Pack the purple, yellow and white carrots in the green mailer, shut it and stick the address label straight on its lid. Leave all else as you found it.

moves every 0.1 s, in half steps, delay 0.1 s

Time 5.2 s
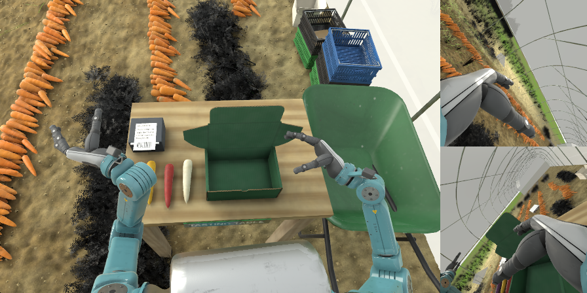C560 R556666342400496498497507600096t515488623i521606624m504606625e624709262 L415643349467483593593475528096t515512623i521394624m504394625e436713295

hold
R500496500 L500494500
R500482498e502480498 L500482498e500484496
R500466498e503462494 L500468496e499466490
R500452496502500500500e503448494 L500454496502500500500e499454488
R498446498e504444498 L500446498e502448496
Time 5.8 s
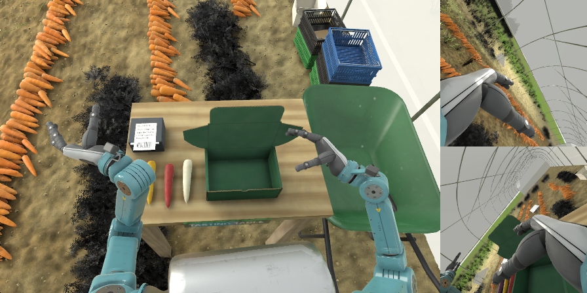C560 R556661342400496498497507600096t515488623i521606624m504606625e624705262 L415638349467482593593475528096t515512623i521394624m504394625e436710295

R500448500e504446500 L500448500e502448496
R500456502e500452498 L500456500e501452492
R500458500e500454496 L500458500e501454492
R500458500e500454496 L500458500e501456492
R502462500e498456496 L500462502e501458490
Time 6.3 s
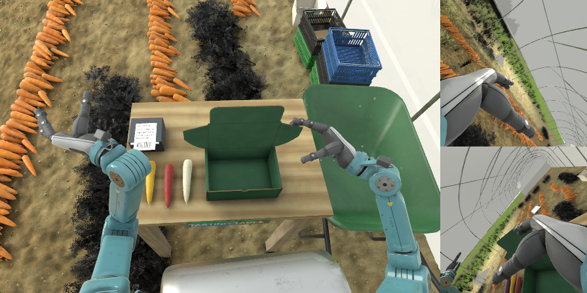C560 R556648341400496497497506600096t515488623i521606624m504606625e625691261 L415625348467482593593475528096t515512623i521394624m504394625e436697293

R500462502e498456496 L500464502e499458490
R500462502e498456498 L500462500e499456492
R500462502e498456498 L500460502e501456492
R500470500498500500500e497458494 L500468502498500500500e499462486
R500482500e497468492 L500482502e498474484
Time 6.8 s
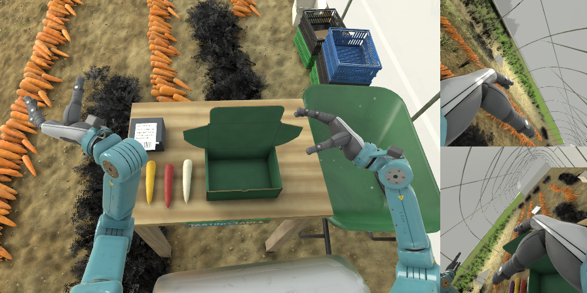C560 R556638342400496497497506600096t515488623i521606624m504606625e624680261 L415614349467482593593475528096t515512623i521394624m504394625e436685291

Re500484496
hold
hold
L500498500
R500498500
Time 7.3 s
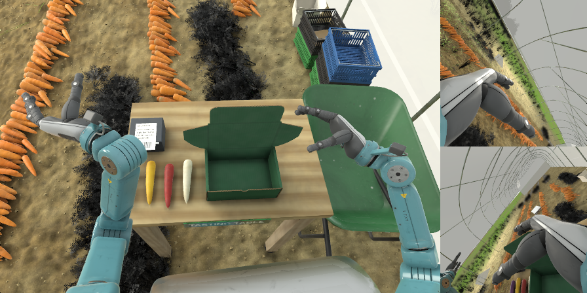C560 R556637342400496497497507600096t515488623i521606624m504606625e624676259 L415613349467483593593475528096t515512623i521394624m504394625e436682289

B501497502
B506486509
B512472518
B517461524
B518458525
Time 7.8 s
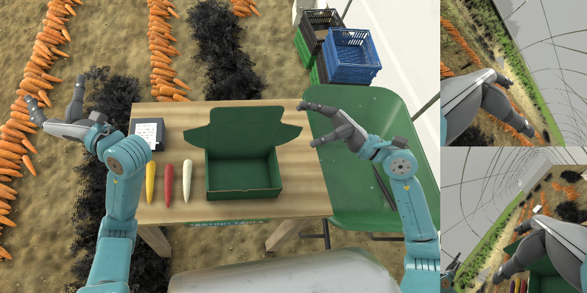C560 R559637346400496494494507600096t515488623i521606624m504606625e629676265 L418613348464483592592475531096t515512623i521394624m504394625e440682289

B515464522
B509477515
hold
hold
hold
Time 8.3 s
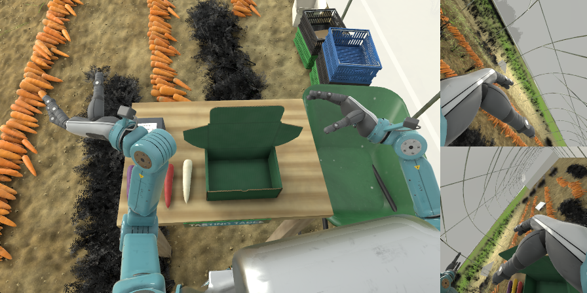C560 R566637355401496488488507599096t515488623i521606624m504606625e642676279 L426613349459483589590475537096t515512623i521394624m504394625e452682291

hold
hold
hold
hold
hold
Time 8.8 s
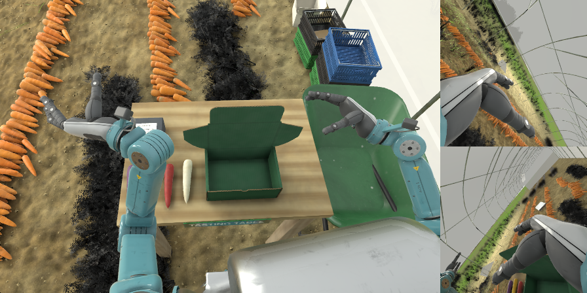C560 R566637354401496488488507599096t515488623i521606624m504606625e641676278 L425613348459483590590475536096t515512623i521394624m504394625e451682291

hold
hold
L500502502498500500500
L501506506494502501500
L501510515487504504500
L502518523478508508500
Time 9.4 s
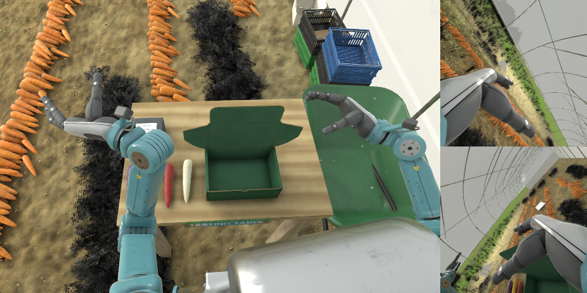C560 R566637354401496488488507599096t515488623i521606624m504606625e641676278 L425614349460484590590476536096t515512623i521394624m504394625e452682291

L502526531469510510500
L503536537463514511500
L506544544455518513500
L505554548448520516500
L505562548441524519500
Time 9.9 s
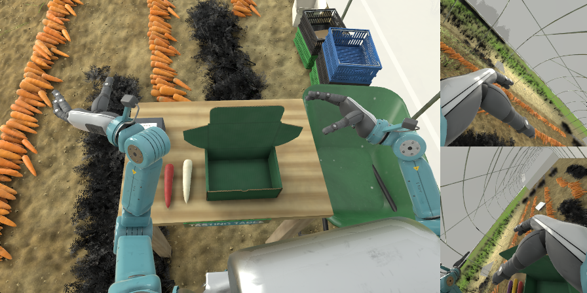C560 R566637354401496488488507599096t515488623i521606624m504606625e641676278 L426623358470508595595495531096t515512623i521394624m504394625e449682290

L505574546437530520500
L506582542432534523500e478498489
L507590538428538524500e478498489
L506596530426544524500e476496489
L504602519426550524500e470494488
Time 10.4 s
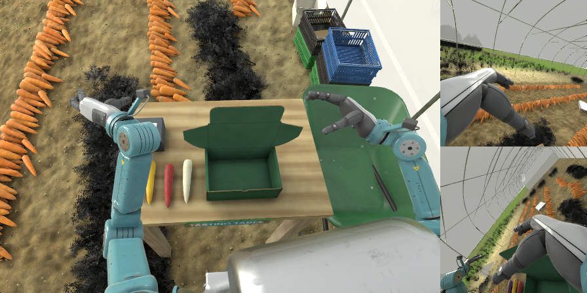C560 R566637354401496488488507599096t515488623i521606624m504606625e641676278 L429645369488558581597524498096t515512623i521394624m504394625e443681287

L502604509426554524500e470494486
L501604496426560524500e470492486
L501600486429566521500e468490486
L501594476431572517500e468490486
L498586467436576514500e468488486
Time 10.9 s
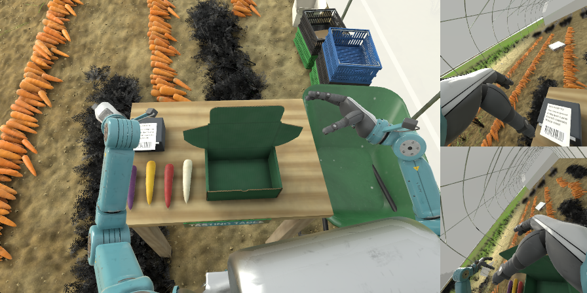C560 R566637354401496488488507599096t515488623i521606624m504606625e641676278 L430674369499596529573520435096t515512623i521394624m504394625e435679283

L496578460443580509500e469488484
L492568456451582502500e469488482
L493558452458584498500e469486482
L491548451467584493500e469486482
L491538451474584489500
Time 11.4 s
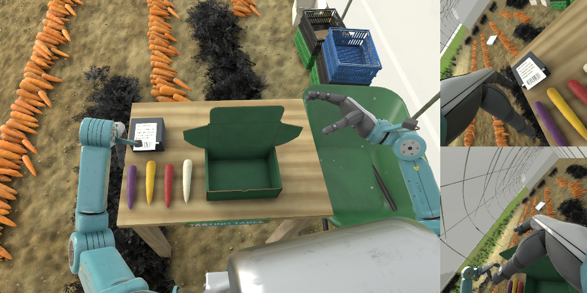C560 R566637354401496488488507599096t515488623i521606624m504606625e641675278 L428693356494598481510482402096t515512623i521394624m504394625e427676279

L491528455483582484500
L490518459492578480500
L489510463500572478500
L488504467507568475500e475482483
L489500471511562474500e473480482
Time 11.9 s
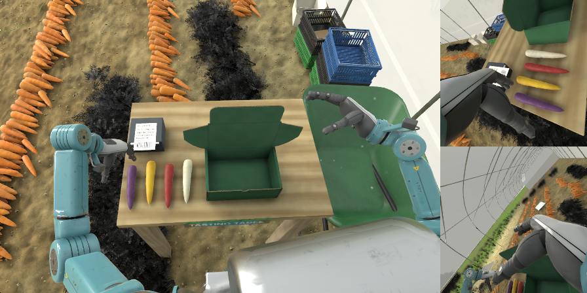C560 R566637354401496488488507599096t515488623i521606624m504606625e641676278 L425700344491596475440474424096t515512623i521394624m504394625e420673275

L489494475517556475500e476482485
L490490480521550476500e482486486
L491486484525544476500e484486487
L490484488527538479500e484488489
L491484492526532481500e485488491
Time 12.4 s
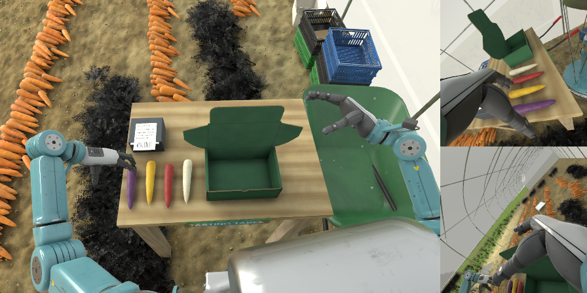C560 R566637354401496488488507599096t515488623i521606624m504606625e641675278 L423699339504600493408501461096t515512623i521394624m504394625e414668270

L491484494524526482500e487488491
L493484495524522484500e491490492
L493484496521518488500e493492495
L495488497516512491500e493494495
L496490499512508492500e495496497
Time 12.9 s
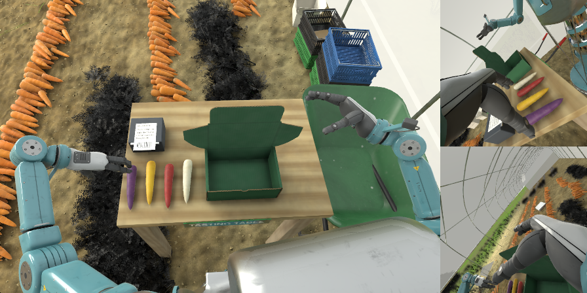C560 R566637354401496488488507599096t515488623i521606624m504606625e641675278 L422694338520597512403522486096t515512623i521394624m504394625e411665268

L496494499507504495500
L498498500504502499500
L500500500
hold
hold
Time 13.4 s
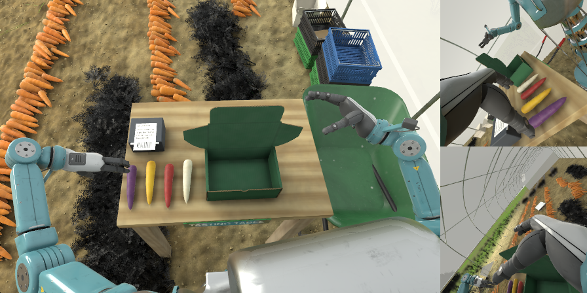C560 R566637354401496488488507599096t515488623i521606624m504606625e641676279 L421693338524595518404526492096t515512623i521394624m504394625e410665267

L503518505t500497501i500503501m500503500
L507536507t500492501i500508501m500509500
L510546510t500488501i500511501m500512500
L510546510t500488500i500512500m500512500
L510546510t500489500i500511500m500512500
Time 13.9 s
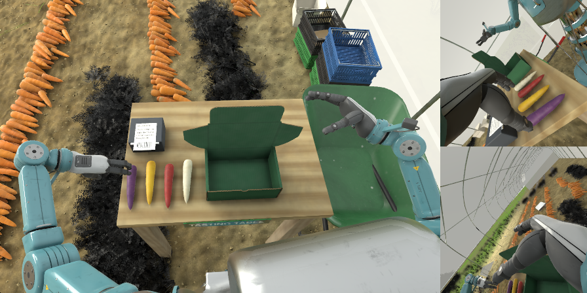C560 R566637354401496488488507599096t515488623i521606624m504606625e641676279 L423700340524595518404526492083t515502625i521405626m504404625e412667268

L508546510t500488500i500511500m500512500
L508544510t500495500i500502500m500501500
L506538509500500500500t501482499i500510500m500504500
L505524505t500497500i500503500m500504500
Lt500492500i500506500
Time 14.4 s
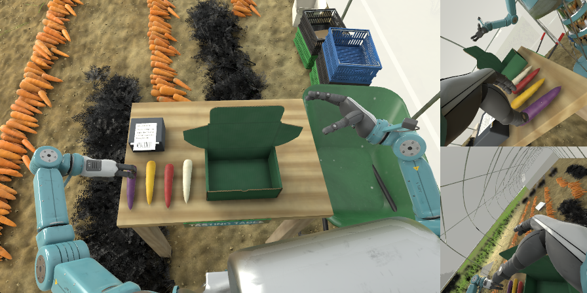C560 R566637354401496488488507599096t515488623i521606624m504606625e641676279 L425711342524595517404526492054t516485624i521418626m504414625e416670271

Lt499504500i500500499m500503500
hold
L500502500t500499500i500503500m500503500
L504520503t500496500i500505501m500505500
L507540504m500505500
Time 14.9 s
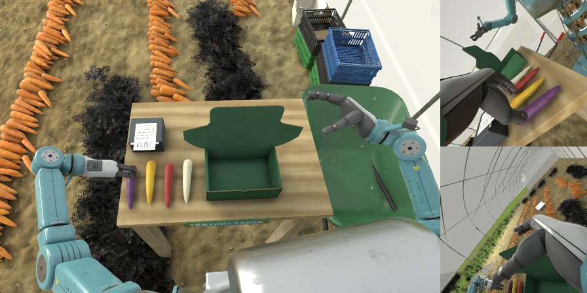C560 R566637354401496488488507599096t515488623i521606624m504606625e641676279 L425712342524595518404526492050t515485624i521421625m504420625e416671271

L511550506t500496500i500505500m500505500
L511550506500498500500t500496500i500506500m500505500
L511544508t500496500i500506500m500505500
L509536506t500496500i500506500m500505500
L507524505t500496500i500506500m500505500
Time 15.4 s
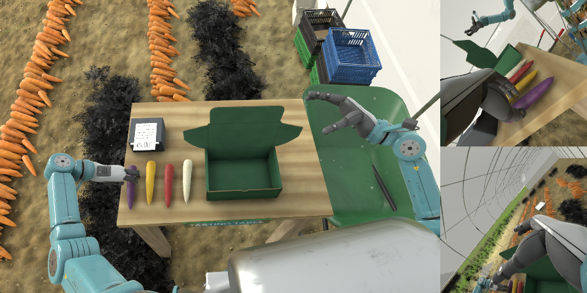C560 R566637354401496488488507599096t515488623i521606624m504606625e641676279 L427724344524595518404526491035t515479624i521430626m504428625e420673274

L504516503t500496500i500507500m500505500
Lt500496500i500506500m500505500
Lt500495500i500502500m500505500
L500502500t500501500m500503500
Lt500494499i500507498m500502499
Lt501488497i500511497m500503498
Lt501482495i499513496m500505498
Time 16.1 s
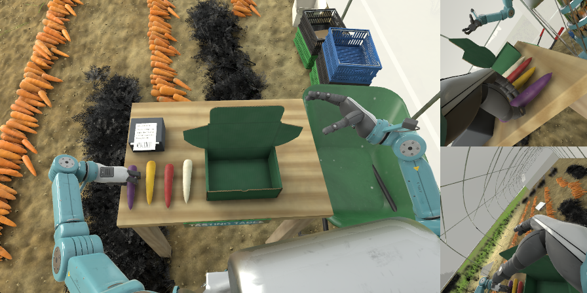C560 R566637354401496488488507599096t515488623i521606624m504606625e641676278 L428727344524595518404526491025t515476625i521437626m504434626e421674275

L502496500498498500500i499512496
L516476499498490500500t501484496
L535452501500480500500
L556442497502466502500
L574442496502456500500
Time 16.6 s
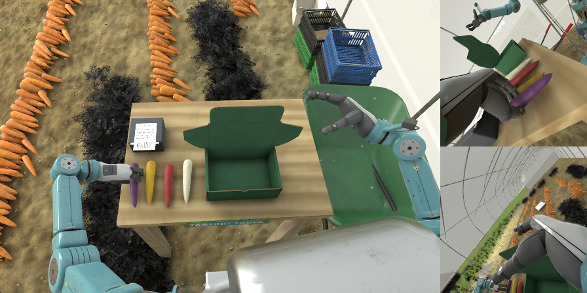C560 R566637354401496488488507599096t515488623i521606624m504606625e641676279 L433720345522596519405525481024t515475624i521437626m504435625e420676270

L589442495500448500500
L600434497500440500500
L613430498502436500500
L623432498502436498500e538534485
L626442501502438498500e572552516
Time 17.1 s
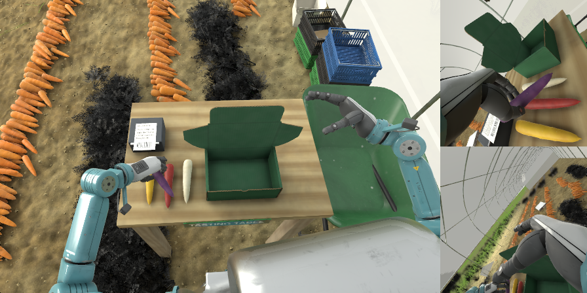C560 R566637354401496488488507599096t515488623i521606624m504606625e641676279 L458705344507596527426523436024t515475624i521437626m504435625e420683251

L627458509502442498500e606564543
L628474515502446498500
L629490517502450498500
L631498518502452500500e634526555
L631502518500454502500e607500568
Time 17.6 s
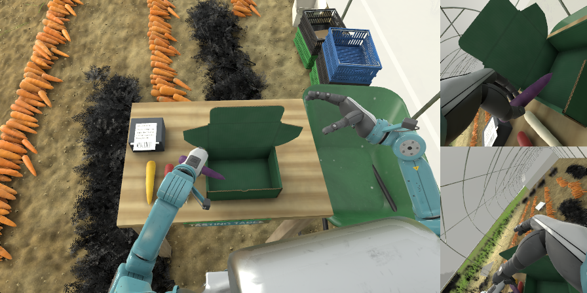C560 R566637354401496488488507599096t515488623i521606624m504606625e641676279 L491697347494596529466525409024t515475624i521437626m504435625e448697261

L627502519502458502500e586482578
L618504519502460500500e597478566
L605504515502466500500e599478546
L582502510502474500500e575476535
L550500506500484500500e542478527
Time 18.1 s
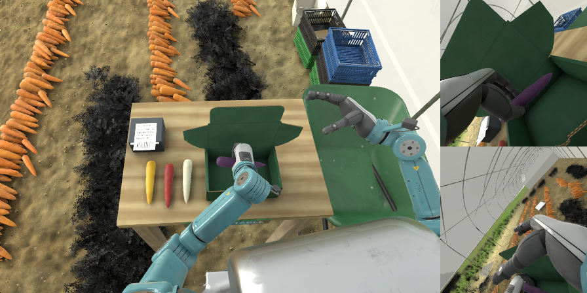C560 R566637354401496488488507599096t515488623i521606624m504606625e641676279 L522698351483595525499525403024t515475624i521437626m504435625e475694278

L520500504e516488513
L504500501500498500500e501498504
hold
hold
L496522507e478498506
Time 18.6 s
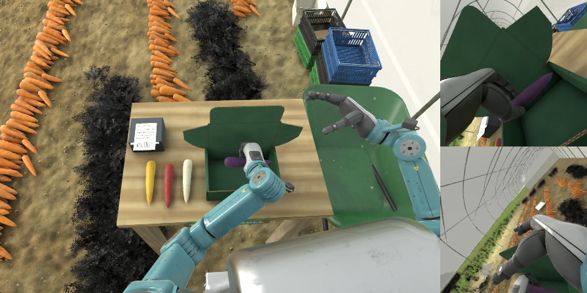C560 R566637354401496488488507599096t515488623i521606624m504606625e641676278 L526698351481595524505526403024t515475624i521437626m504435625e481691281

L491548515e468500506
L486572522e468506496
L485582524
L486584522
L486578520
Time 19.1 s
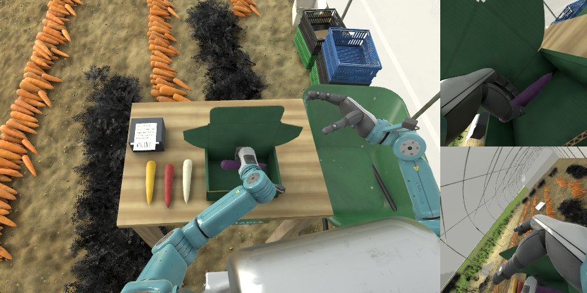C560 R566637354401496488488507599096t515488623i521606624m504606625e641676278 L524714356481595524505525403024t515475624i521437626m504435625e475692281

L489560516
L492540511
L495520503
L498508500t502485496i500511497m500505498
L496512499498500500500t502493499i500506499m500503499
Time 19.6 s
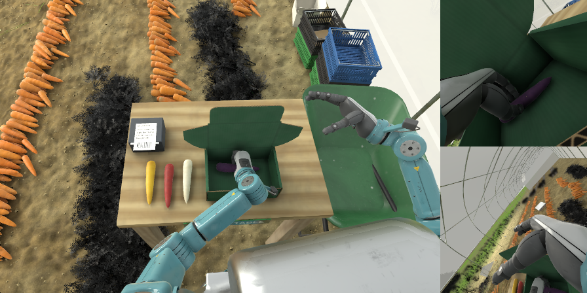C560 R566636354401496488488507599096t515488623i521606624m504606625e641675278 L522724359482595525504526404015t515469623i521441624m504437625e474694279

Lt501499500i500502500m500501500
hold
Lt501498500
L494512499t500499500i500501500
L494510499i500499500m500499500
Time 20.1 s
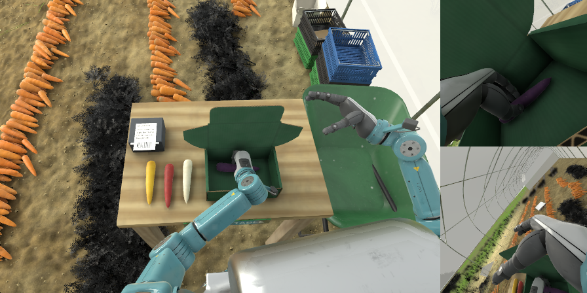C560 R566637354401496488488507599096t515488623i521606624m504606625e641676278 L522724359482595525504526404017t515470624i521441625m504437624e474694279

L495508497t500501500m500498500
L496506497i500498500m500497500
L496502497t500503500i500497500m500497500
L499494496t500506500i500492500m500494500
L504474493t500512501i500483500m500487501
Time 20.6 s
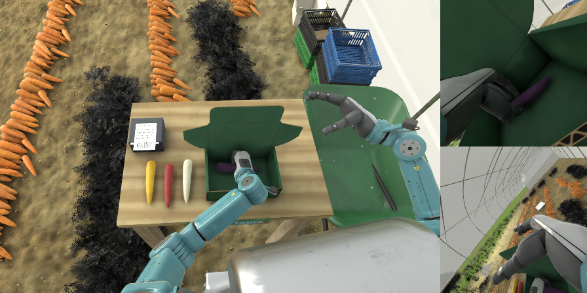C560 R566637354401496488488507599096t515488623i521606624m504606625e641676278 L522724359482595524504526403022t515472624i521437625m504434624e473694279

L509450487t500514501i500481500m500485501
L514428482t500510500i500488500m500488500e509490516
L514416478500502500500m500495500e508488520
L501410476500512500500t500502500e493490517
L479418473500524500500e463494511
